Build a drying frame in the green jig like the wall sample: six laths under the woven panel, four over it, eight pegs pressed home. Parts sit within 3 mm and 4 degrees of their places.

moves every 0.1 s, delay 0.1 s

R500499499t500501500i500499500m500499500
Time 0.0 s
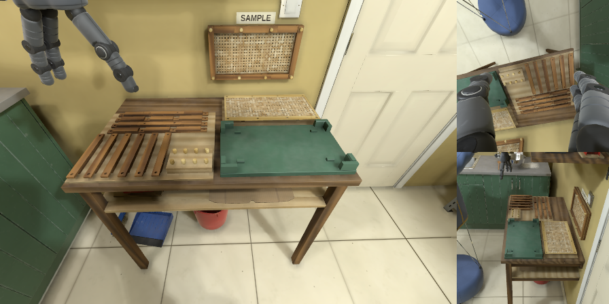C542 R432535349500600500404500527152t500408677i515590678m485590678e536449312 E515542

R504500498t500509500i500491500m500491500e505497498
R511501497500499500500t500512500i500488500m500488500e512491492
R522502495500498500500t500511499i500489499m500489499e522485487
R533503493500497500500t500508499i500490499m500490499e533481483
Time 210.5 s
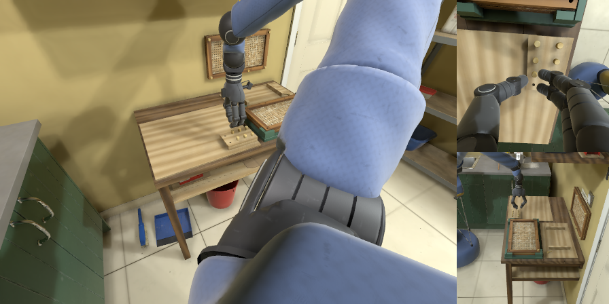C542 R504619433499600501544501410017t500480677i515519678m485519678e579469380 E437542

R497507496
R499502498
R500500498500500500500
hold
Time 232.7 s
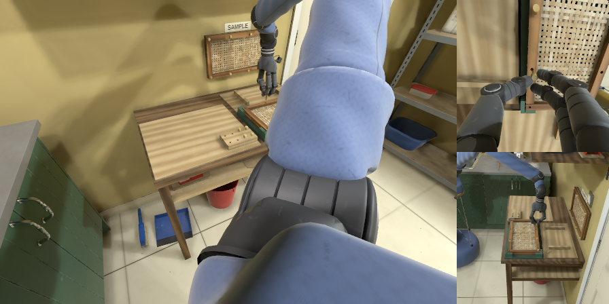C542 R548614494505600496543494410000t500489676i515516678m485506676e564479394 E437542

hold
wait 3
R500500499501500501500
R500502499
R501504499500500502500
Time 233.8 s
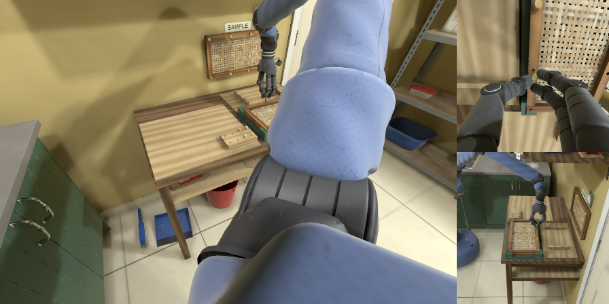C542 R548617494503600496543495410000t500489676i515516678m485506676e566481394 E437542

R500503499
R501505498
R501506498
R500505498
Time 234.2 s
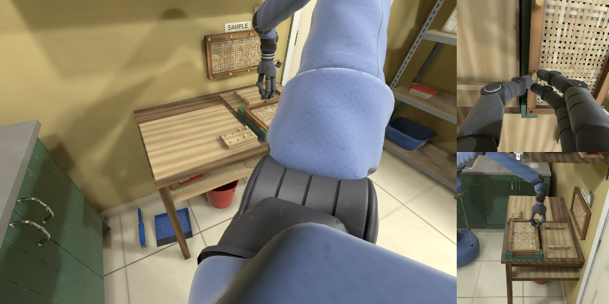C542 R548620494503600496543495410000t500489676i515516678m485506676e566483395 E437542

R500504499t500504499i500489496
R500503499
R500503498
hold
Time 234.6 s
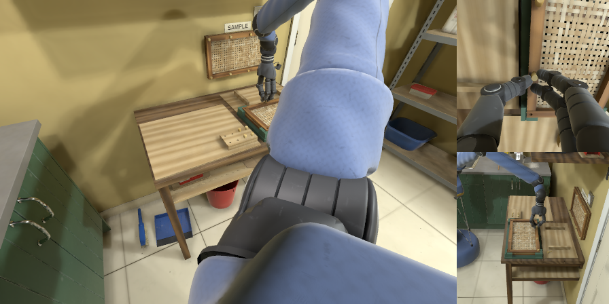C542 R548621495503600496543495410000t500488677i515515678m485506676e566484396 E437542

hold
hold
R501498499t500503499i500495499
Rt500501500i500499500
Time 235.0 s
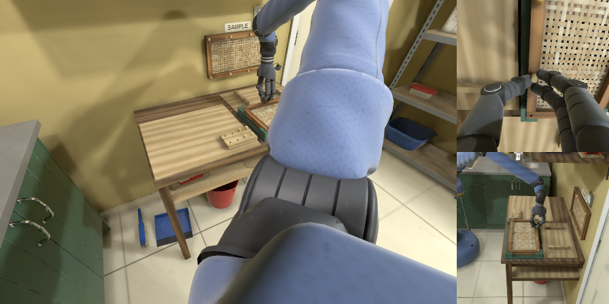C542 R548622494503600496543495410001t500487677i515515678m485506676e566484396 E437542

Rt500499500i500501500m500502500
R500498498t500497500i500503500m500503500
Rt500496499i500504499m500505500
Rt500492500i500506500m500509501
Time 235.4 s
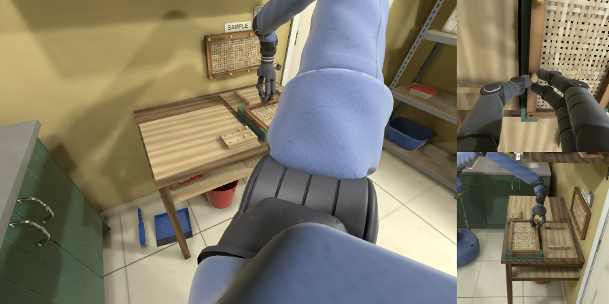C542 R548622494503600496543495410004t500486677i515517678m485507676e566484396 E437542

Rt500494500i500504500m500509502
Rt500497499i500499500
Rt500500499m500504501
hold
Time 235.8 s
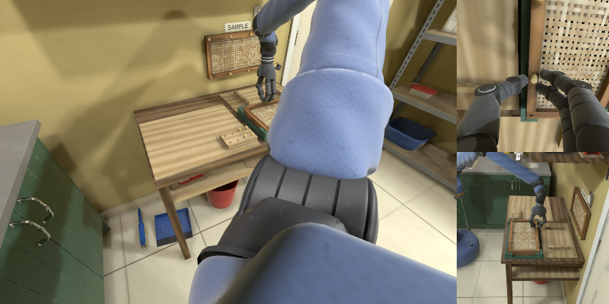C542 R548622494503600496543495410017t500479677i515521678m485516678e566484396 E437542

Rm500502500
hold
R500493499
R501486499501500500500
R503483495502500502500
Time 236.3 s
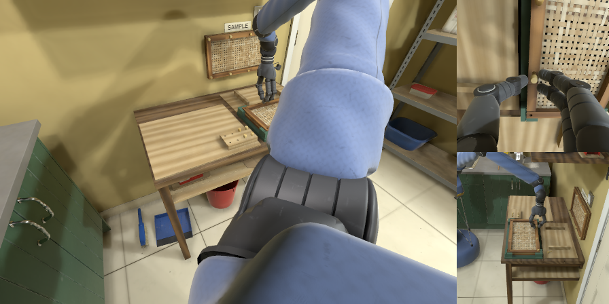C542 R548620494503600496543495410017t500479676i515519678m485519678e566483394 E437542

R508486489503500503500
R511492487503499503500
R510500488502499502500
R506505492
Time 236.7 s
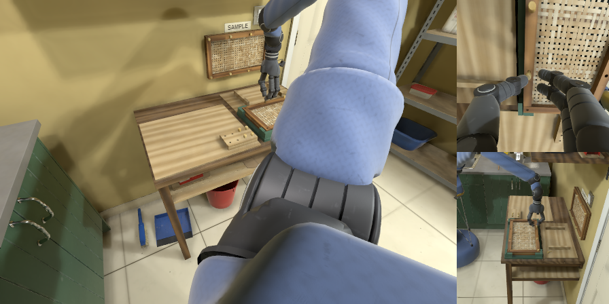C542 R552616491500600501544501410017t500479676i515519678m485519678e575479389 E437542

R502507496
R501509498
R501510498t500499501
R501513498t500499502
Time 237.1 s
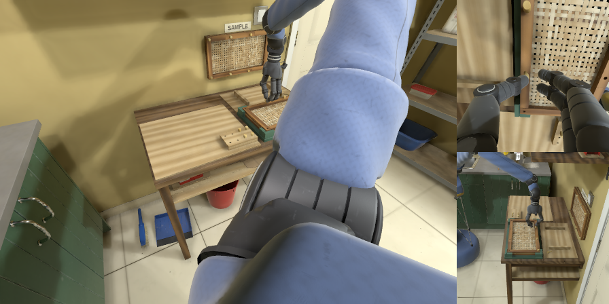C542 R553618490499600502544502410016t500480675i515519678m485519678e576480389 E437542

R501514498
R501514497
Rt500499502
hold
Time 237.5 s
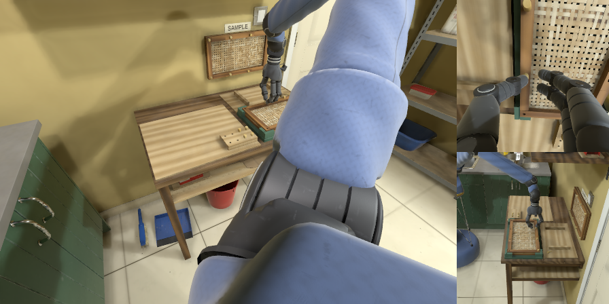C542 R553621491499600502544502410018t500479677i515519678m485519678e577482390 E437542

Rt500501501
hold
R500501496
R500497495t500502500
R497490492
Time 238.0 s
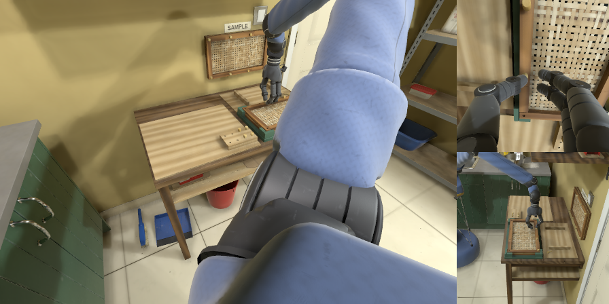C542 R553621490499600502544502410019t500478678i515519678m485519678e577482390 E437542

R491482486t500504499
R484479477
R478484470t500500499
R475490465
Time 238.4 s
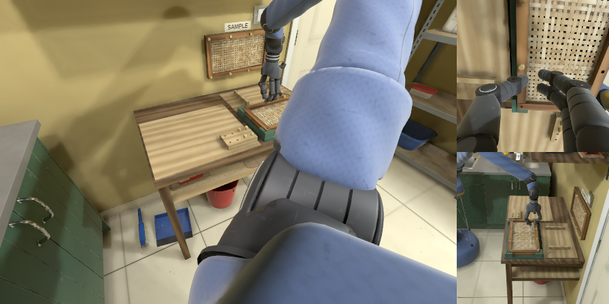C542 R547615483500600501544501410016t500481677i515519678m485519678e578474384 E437542

R472496462
R471498460
R471499459
R471498460
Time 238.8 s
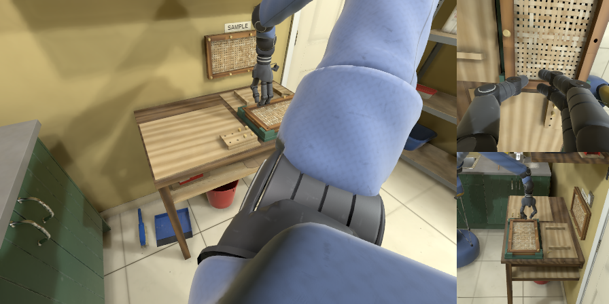C542 R535614467500600501544501410017t500480677i515519678m485519678e581469378 E437542

R470498459
R470499460
R471500460
R473503462
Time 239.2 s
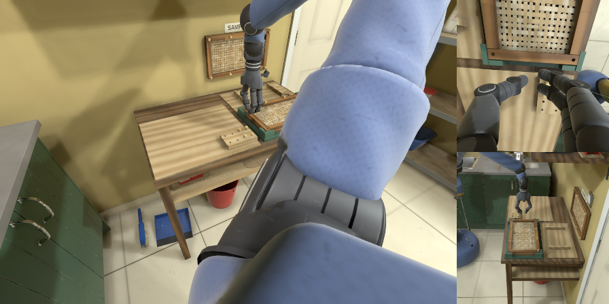C542 R524614452500600501544501410017t500480677i515519678m485519678e582467376 E437542

R476508466
R481513474
R489515483
R494512491
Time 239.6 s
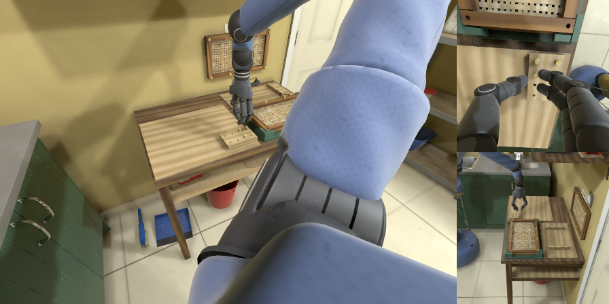C542 R512619438500600501544501410017t500480677i515519678m485519678e582470378 E437542

R498507496
R500503498
hold
hold
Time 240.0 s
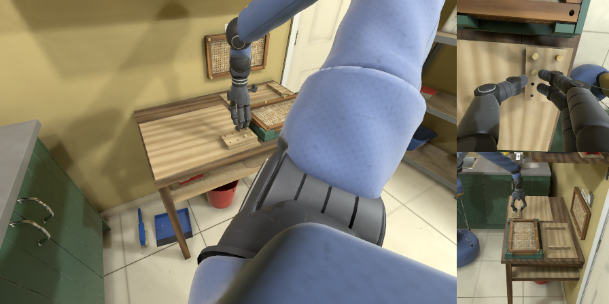C542 R511622436500600500544501410017t500480677i515519678m485519678e582471379 E437542

hold
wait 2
R500502499
R500506498
R500509498501501500500
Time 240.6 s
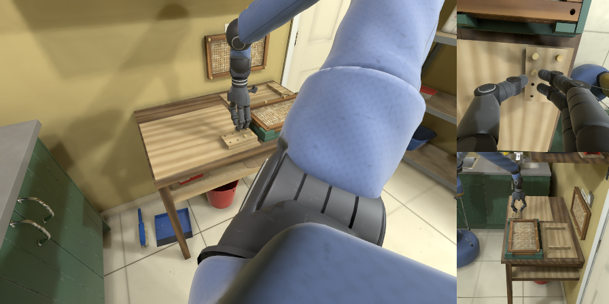C542 R511623436500600500544501410017t500480677i515519678m485519678e582472379 E437542

R500510498
R500508499
R500506499
hold
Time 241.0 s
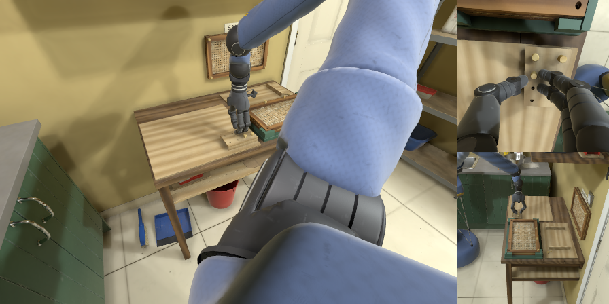C542 R511628436500600501543501410017t500480677i515519678m485519678e582475382 E437542

hold
R501498499
hold
Rt500504500i500496500m500496500
Rt500505500
